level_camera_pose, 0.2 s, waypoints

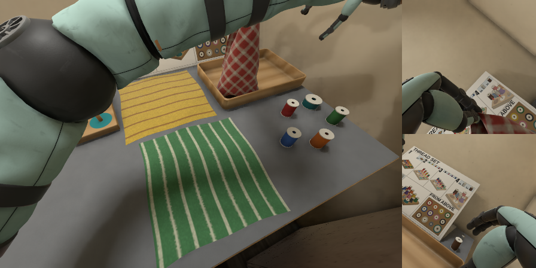R 291 143 464, -49 85 19, -44 -42 79, 70, tips 12 -2 105, 18 81 105, 3 81 105. L 102 74 408, -13 75 65, 15 67 -73, 0, tips 12 -35 104, 18 -41 105, 3 -38 104. Base. Head 0 28. Camera 316, 0 80 60, 100 0 0
R573536366451585519456458579070t500500500i500500500m500500500 L525519352487575565515567427000t500500500i500500500m500500500 B500500500 E500500

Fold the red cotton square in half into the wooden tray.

R573535364452585520455457578070i500501500 L525514352489573567512568427000t507464477i497524485m502511492
